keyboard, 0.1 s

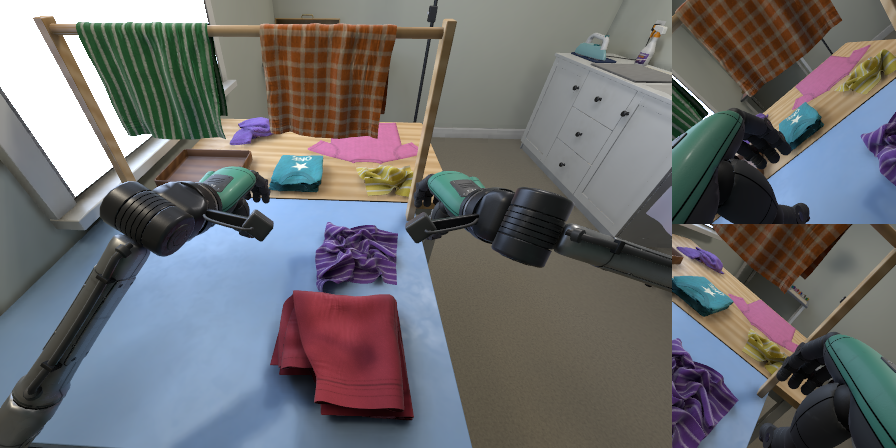R 156 322 399, -6 90 43, -11 -44 89, 45, tips 15 17 124, 21 77 125, 4 77 125, -13 77 122, -27 79 109. L -136 317 402, 8 90 43, -17 44 -88, 51, tips 14 -14 125, 21 -80 126, 4 -79 125, -12 -80 122, -28 -81 109. Base. Head 0 32. Camera 1282, 0 65 76, 100 0 0

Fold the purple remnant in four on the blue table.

L> x1 B 5 8 -0.8
